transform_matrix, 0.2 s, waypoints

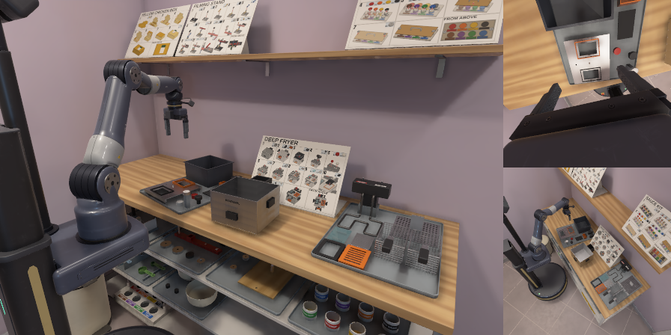R 552 190 282, 0 0 -100, 1 -100 0, 110. Base. Camera -357 -882 563, 78 55 -31, 58 -82 0
matrix: 1.000 0.009 -0.005 0.552 0.009 -1.000 -0.002 0.190 -0.005 0.002 -1.000 0.282; gripper: 0.110
base: 0.000 0.000 0.000

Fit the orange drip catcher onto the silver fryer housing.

matrix: 1.000 0.009 0.002 0.597 0.009 -1.000 -0.002 0.192 0.002 0.002 -1.000 0.265
base: 0.000 0.000 -0.001
